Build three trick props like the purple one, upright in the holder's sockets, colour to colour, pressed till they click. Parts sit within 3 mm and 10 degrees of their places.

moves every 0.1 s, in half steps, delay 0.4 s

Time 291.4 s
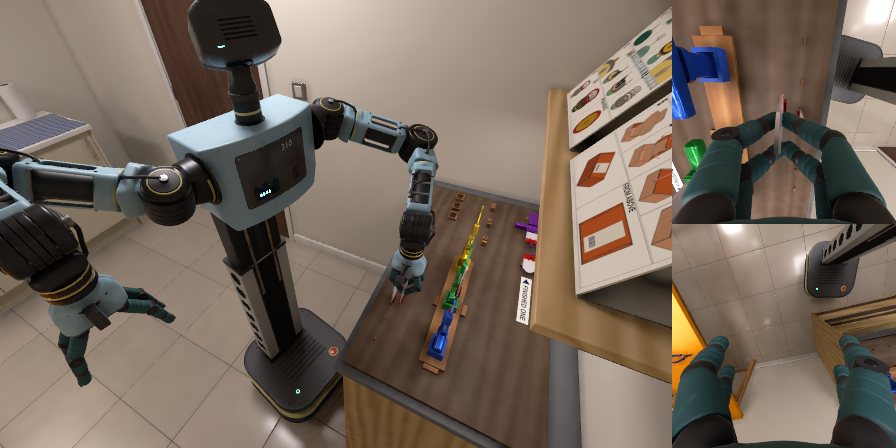C542 R409613310500600500566500575112t519434631i519566631m481566631r481434631e349564357 L545671382500600500412500548000t519503629i519491630m481496630r481505631e556605457

L579392532e504456526
L583392531e503458516
L583396528e502460511
L579404526
L571416523
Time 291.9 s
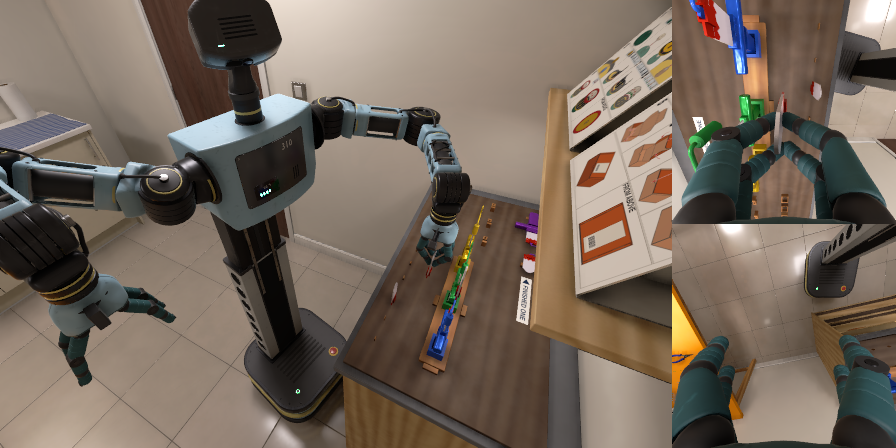C542 R409613310500600500566500575112t519434631i519566631m481566631r481434631e349563357 L562648387500600500412500548000t519503629i519491630m481496630r481505631e558594464

L556438518
L540460512
L522480507
hold
hold
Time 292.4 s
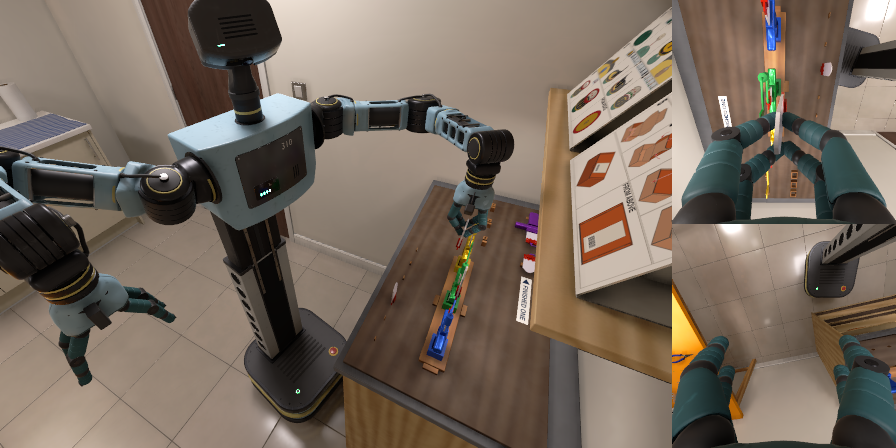C542 R410613310500600500566500575112t519434631i519566631m481566631r481434631e349564357 L578629392500600500412500548000t519503629i519491630m481496630r481505631e558587465

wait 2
L501498502500500497500t500475483
L504498499
L506500498497500497500
L507500496497500497500
L507502499496500495500
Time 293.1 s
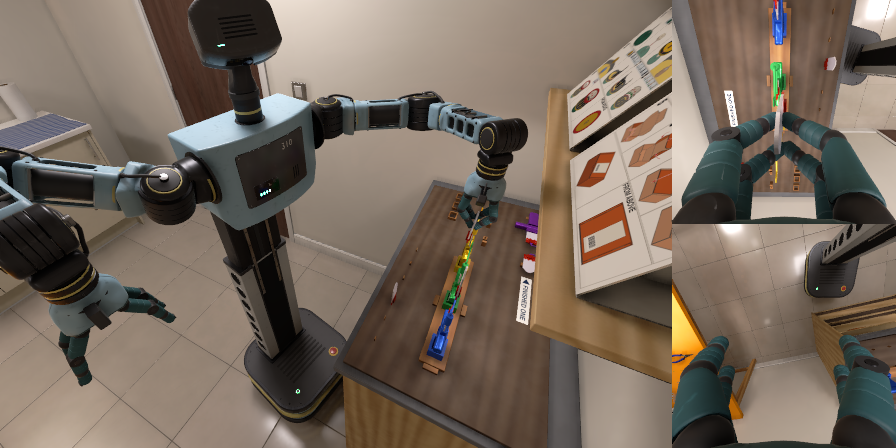C542 R410613310500600500566500575112t519434631i519566631m481566631r481434631e349564357 L581627392500600500412500548000t519503629i519491630m481496630r481505631e558586464

L507502499
L506506500497500497500
L504508499499500496500i500539468
L503510500
L500510500
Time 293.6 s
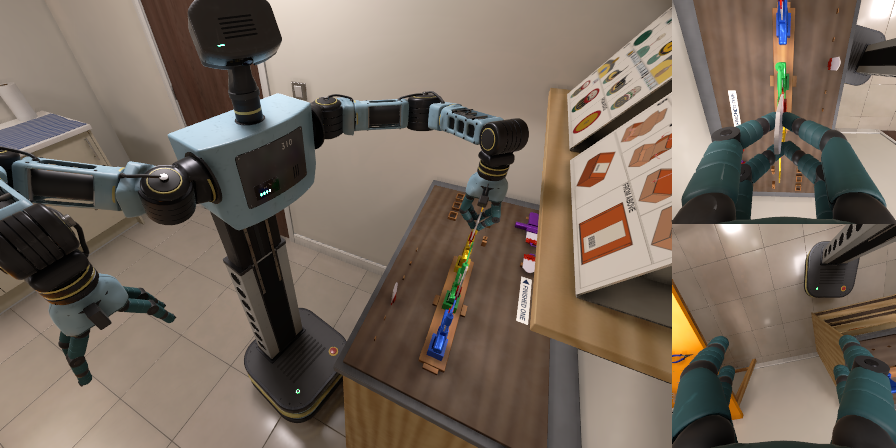C542 R410613310500600500566500575112t519434631i519566631m481566631r481434631e349564357 L583627391503600499412503548000t519503629i519491630m481496630r481505631e559586464

L498510501
L497510503
L498510504
L498510504
L500510503
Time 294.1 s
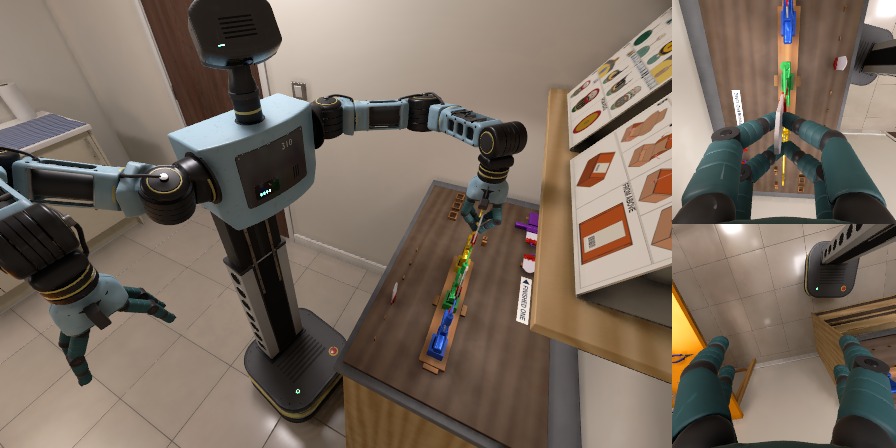C542 R410613310500600500566500575112t519434631i519566631m481566631r481434631e349564357 L584629391505600498412505548000t519503629i519491630m481496630r481505631e558587464

L500512503
L500512503
L500512503
L500512503
L500514503
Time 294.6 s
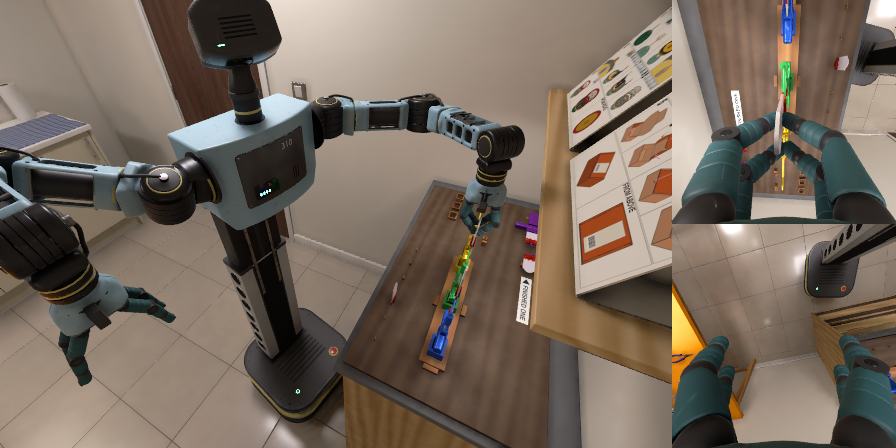C542 R409613310500600500566500575112t519434631i519566631m481566631r481434631e349564357 L583631391505600498412505548000t519503629i519491630m481496630r481505631e558588465

L500516503
L501516502
L501516502
L500514503t500476484
L500514503
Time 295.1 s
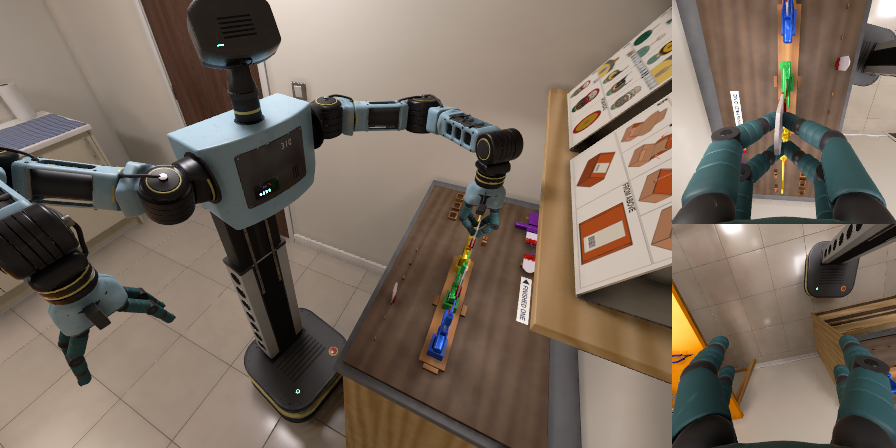C542 R409613310500600500566500575112t519434631i519566631m481566631r481434631e349564357 L583632391505600498412505548000t519503629i519491630m481496630r481505631e558589465

hold
L503514503
hold
L504502502500500500500
hold
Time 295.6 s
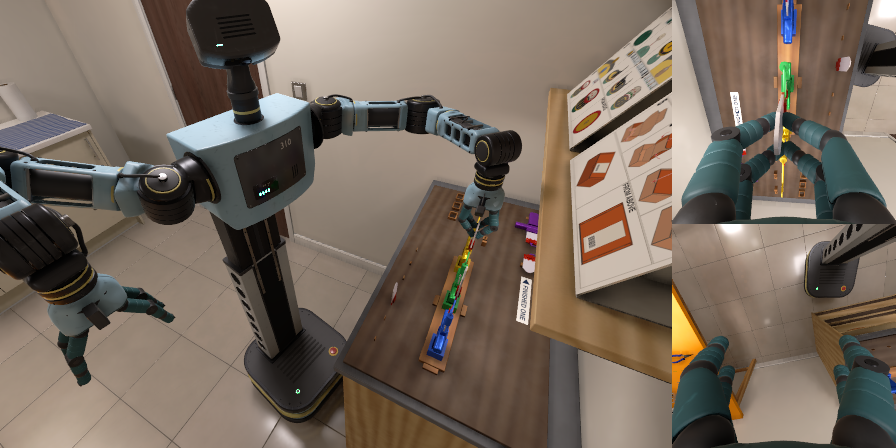C542 R409613310500600500566500576112t519434631i519566631m481566631r481434631e349563357 L583633391505600497412506548000t519503629i519491630m481496630r481505631e558589465

hold
hold
hold
hold
L498502504503500500500t500477485i500538469m500536469r500463468
L498502504t500488494i500521488m500520488r500479488
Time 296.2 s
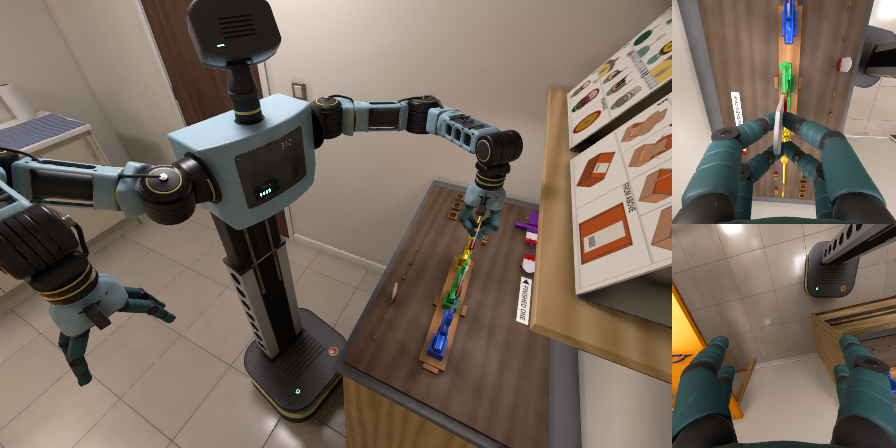C542 R410613310500600500566500575112t519434631i519566631m481566631r481434631e349564357 L584633391505600497412506547000t519503629i519491630m481496630r481505631e558589465

L498498504t500501500i500499500m500499500r500501500
L498488504t500502500i500498500m500498500r500502500
L500474503t500504500i500496500m500496500r500504500
L498444501t500513500i500489500m500489500r500512500
L497420503t500521500i500481500m500484500r500516500
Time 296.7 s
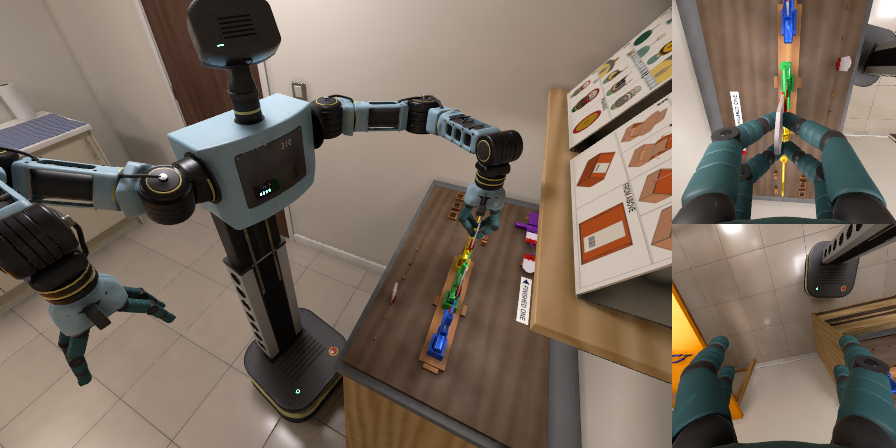C542 R409613310500600500566500575112t519434631i519566631m481566631r481434631e349564357 L584633391505600498412505548000t519504630i519490630m481494630r481505631e558589465

L494414502t500516501i500487501r500515500
L493422504i500495501m500490501
L476444506
L455466510i500502500m500498500
L425498515501500502500m500499500
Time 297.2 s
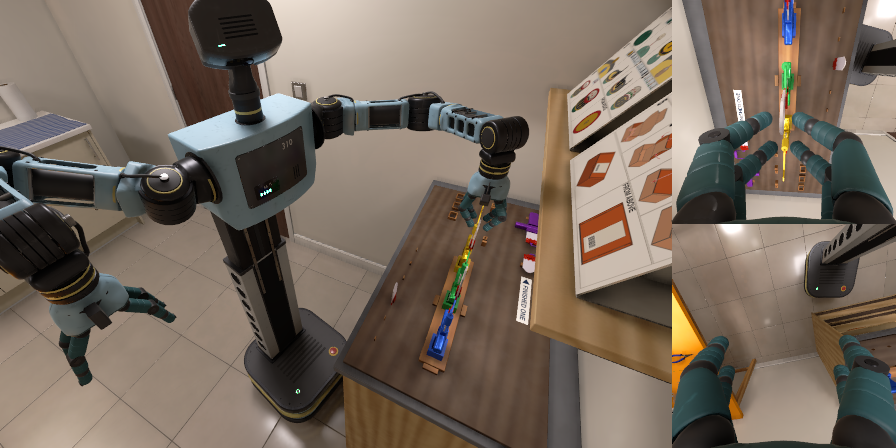C542 R410613310500600500566500575112t519434631i519566631m481566631r481434631e349564357 L583622391505600498412505547032t519522630i519474631m481480631r481520631e559585464

L402526519e498508537
L392560520
L397586519501500504500
L410608516
L423620512
